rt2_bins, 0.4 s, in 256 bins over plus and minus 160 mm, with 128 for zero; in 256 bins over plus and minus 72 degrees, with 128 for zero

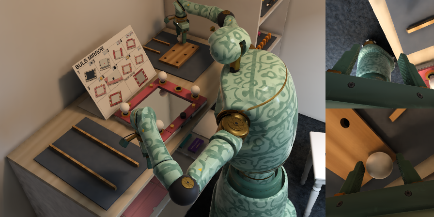R 494 -661 838, 0 1 -100, 63 -78 0, 59. L 425 314 930, 1 0 -100, 49 -87 1, 72. Base. Camera 97 1177 2029, 21 -70 -68, -97 -24 -5

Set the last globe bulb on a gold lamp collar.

0 128 128 128 128 128 128 179 128 128 128 128 128 128 88 128 128 128
